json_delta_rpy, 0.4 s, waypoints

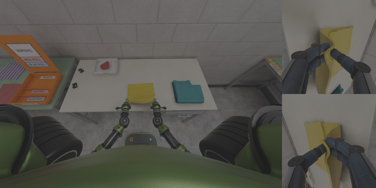R 439 -126 905, 69 -1 -73, -73 0 -69, 0, tips 0 -8 145, 12 2 147, -12 5 146. L 437 124 906, 68 0 -73, 73 1 68, 0, tips 0 10 146, 12 -7 148, -12 -5 147. Base. Head 0 62. Camera 95 0 1725, 47 0 -88, 0 -100 0

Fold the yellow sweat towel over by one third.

{"right": {"position": {"x": 43.5, "y": 2.0, "z": 19.0}, "rotation": {"roll": 0.1, "pitch": 8.6, "yaw": 0.0}, "thumb": {"thumb_x": 0.0, "thumb_y": 32.9, "thumb_z": -22.2}, "index": {"index_x": 0.0, "index_y": -25.6, "index_z": -16.3}, "middle": {"middle_x": 0.0, "middle_y": -24.5, "middle_z": -14.1}}, "left": {"position": {"x": 40.4, "y": 1.0, "z": 18.7}, "rotation": {"roll": 0.1, "pitch": 8.6, "yaw": 0.6}, "thumb": {"thumb_x": 0.0, "thumb_y": -33.7, "thumb_z": -22.2}, "index": {"index_x": 0.0, "index_y": 28.7, "index_z": -16.9}, "middle": {"middle_x": 0.0, "middle_y": 25.4, "middle_z": -15.3}}, "base": {"forward": 0.1, "left": 0.0, "turn_left": 0.0}, "head": {"pan": -0.1, "tilt": 0.0}}
